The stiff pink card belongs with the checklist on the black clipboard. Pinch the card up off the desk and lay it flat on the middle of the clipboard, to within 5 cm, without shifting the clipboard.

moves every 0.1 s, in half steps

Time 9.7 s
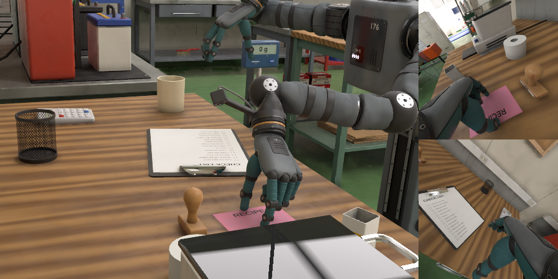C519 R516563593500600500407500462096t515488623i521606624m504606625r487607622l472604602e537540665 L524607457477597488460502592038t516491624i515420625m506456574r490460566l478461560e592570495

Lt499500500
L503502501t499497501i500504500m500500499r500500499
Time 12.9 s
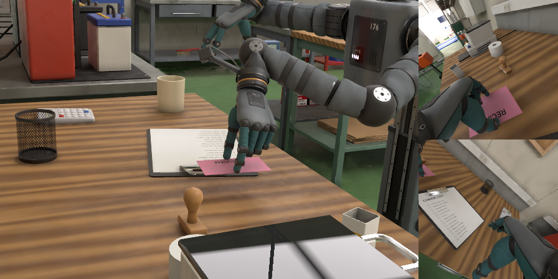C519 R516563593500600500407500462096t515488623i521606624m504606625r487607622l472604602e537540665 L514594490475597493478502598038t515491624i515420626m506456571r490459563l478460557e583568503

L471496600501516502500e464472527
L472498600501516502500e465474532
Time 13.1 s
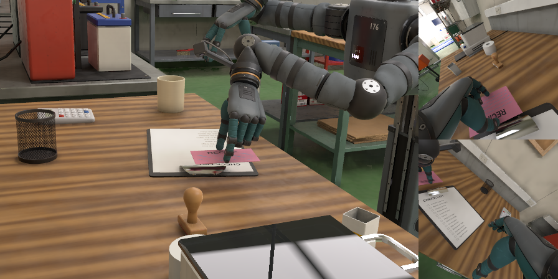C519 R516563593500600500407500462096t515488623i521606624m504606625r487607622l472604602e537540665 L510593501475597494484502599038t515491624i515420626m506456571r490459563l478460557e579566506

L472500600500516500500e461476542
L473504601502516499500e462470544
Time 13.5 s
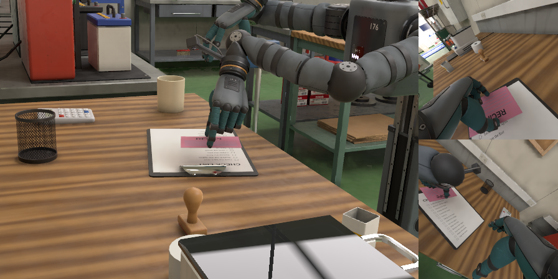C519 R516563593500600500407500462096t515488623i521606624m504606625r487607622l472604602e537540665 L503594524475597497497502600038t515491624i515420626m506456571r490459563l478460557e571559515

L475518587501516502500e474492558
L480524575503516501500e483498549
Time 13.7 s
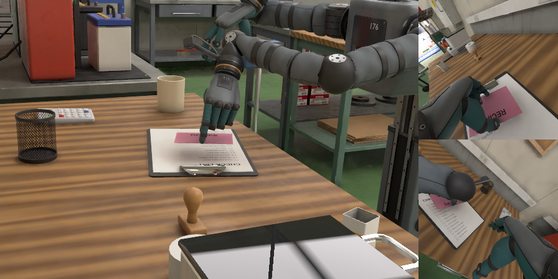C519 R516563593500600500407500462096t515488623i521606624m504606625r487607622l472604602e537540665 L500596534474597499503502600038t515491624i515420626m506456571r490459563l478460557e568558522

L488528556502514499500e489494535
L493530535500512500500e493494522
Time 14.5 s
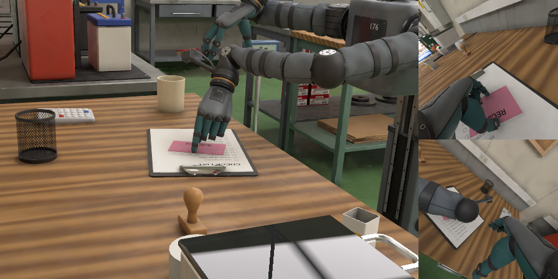C519 R516563593500600500407500462096t515488623i521606624m504606625r487607622l472604602e537540665 L497606544474597501511502599037t515491624i515421626m506456571r490459563l478460557e566557527

hold
Lt500498500i500501500
L504498498t500502500i500496500m500500501r500501501l501500501
L504494498t500506500i500490500m500500503r500500502l500500502
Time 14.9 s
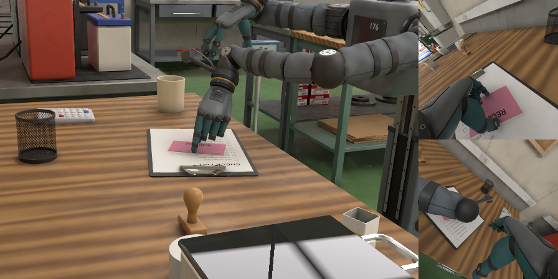C519 R516563593500600500407500462096t515488623i521606624m504606625r487607622l472604602e537540665 L497606544474597501511502599038t515491624i515420626m506456571r490459564l479460557e566557527

L502488499t500499500i500496500r500500502e498488501
L504476500t500504500i500494500r500500502e496480500
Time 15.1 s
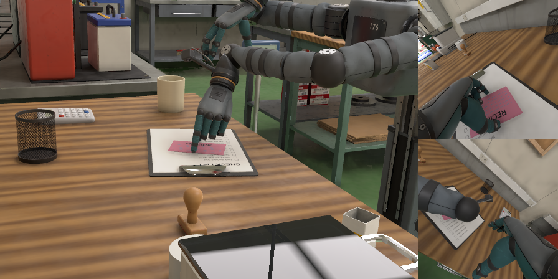C519 R516563593500600500407500462096t515488623i521606624m504606625r487607622l472604602e537540665 L497605544474597501511502599044t515494624i515414626m506456574r490459565l478460559e565555527

L506462499t500508500i500491500l501501501e497470495
R504498498 L513444498t500514500i500487500e495458491
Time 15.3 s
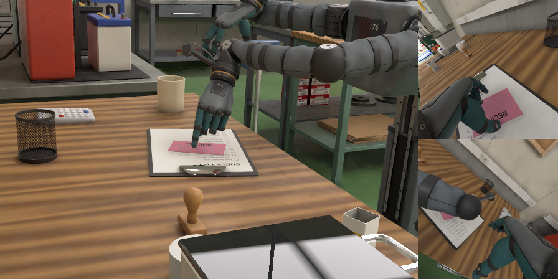C519 R516563593500600500407500462096t515488623i521606624m504606625r487607622l472604602e537540665 L497601544474597501511502599049t515497625i515409626m506456574r490460566l478460559e565552526

L521428498t500515499i500486498e502456481
L535422498t500510499i500490498e503450476
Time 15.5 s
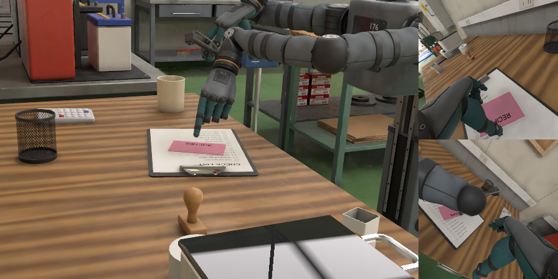C519 R516563593500600500407500462096t515488623i521606624m504606625r487607622l472604602e537540665 L499593544474597501511502599064t515507624i515399625m506456574r490460566l479461560e565547524

Re500504500 L545426500t500505499e508440471
L546438499500500500500e511438474
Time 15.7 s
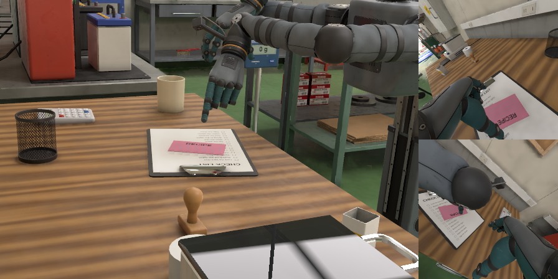C519 R516563593500600500407500462096t515488623i521606624m504606625r487607622l472604602e537540665 L504584544474597501512502599071t515511623i515395624m506456574r490460566l479461560e566541520

L544454498e512442480
L529476499
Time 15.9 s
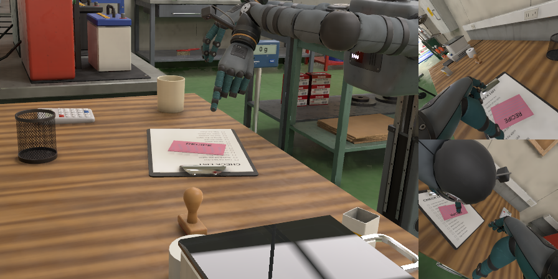C519 R516563593500600500407500462096t515488623i521606624m504606625r487607622l472604602e537541664 L508579544473596501512502599072t515512623i515394623m506456574r490460566l479461560e568534518

hold
hold
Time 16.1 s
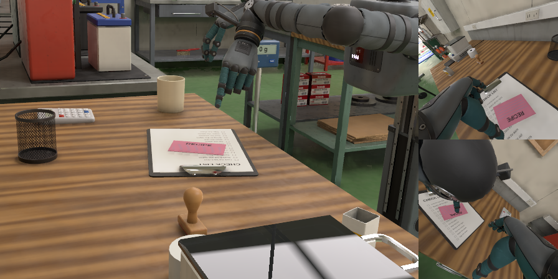C519 R516563593500600500407500462096t515488623i521606624m504606625r487607622l472604602e537541664 L509578544474596501512502599072t515512623i515394623m506456574r490460566l479461560e568533517

hold
hold
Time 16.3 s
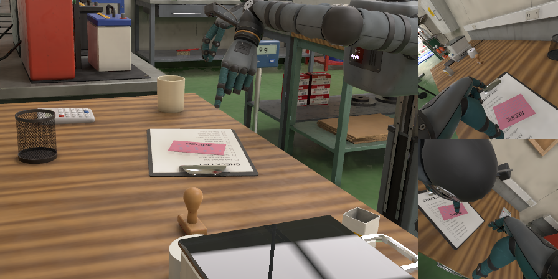C519 R516563593500600500407500462096t515488623i521606624m504606625r487607622l472604602e537541664 L509578544474597501512502599072t515512623i515394623m506456574r490460566l479461560e568533517

hold
L505500497
hold
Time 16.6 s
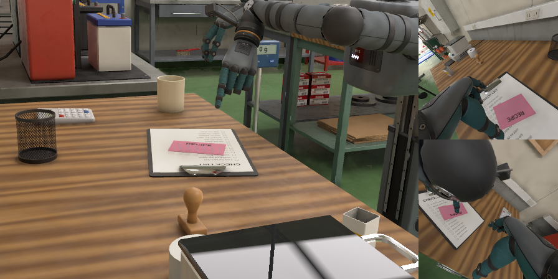C519 R516563593500600500407500462096t515488623i521606624m504606625r487607622l472604602e537541664 L510578544474597501512502599072t515512623i515394623m506456574r490460566l479461560e568533517

hold
hold
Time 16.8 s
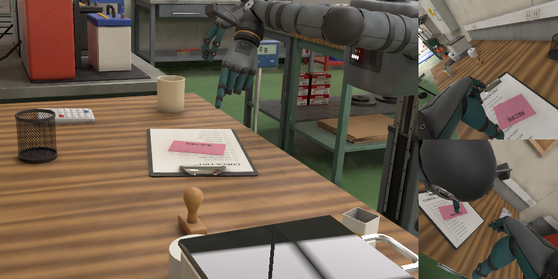C519 R516563593500600500407500462096t515488623i521606624m504606625r487607622l472604602e537541664 L510578544474597501512502599072t515512623i515394623m506456574r490460566l479461560e568533517

hold
hold
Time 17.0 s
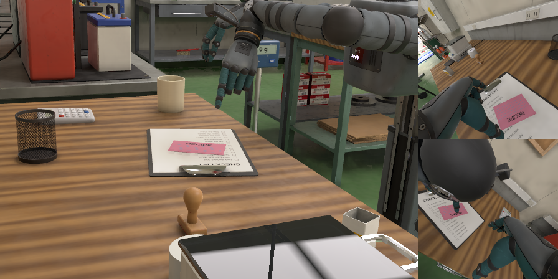C519 R516563593500600500407500462096t515488623i521606624m504606625r487607622l472604602e537541664 L509578544474597501512502599072t515512623i515394623m506456574r490460566l479461560e568533517

hold
hold
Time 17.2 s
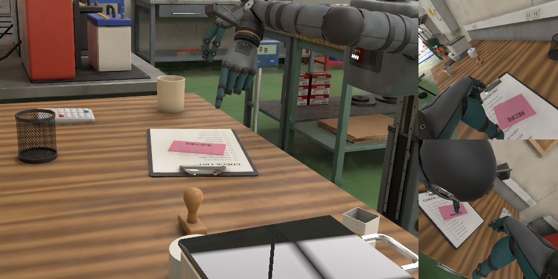C519 R516563593500600500407500462096t515488623i521606624m504606625r487607622l472604602e537541664 L509578544474597501512502599072t515512623i515394623m506456574r490460566l479461560e568533517

hold
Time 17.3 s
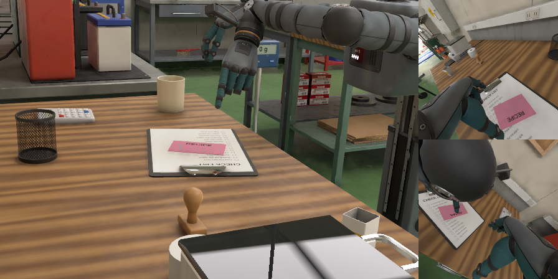C519 R516563593500600500407500462096t515488623i521606624m504606625r487607622l472604602e537541664 L509578544474597501512502599072t515512623i515394623m506456574r490460566l479461560e568533517

hold
hold
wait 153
done
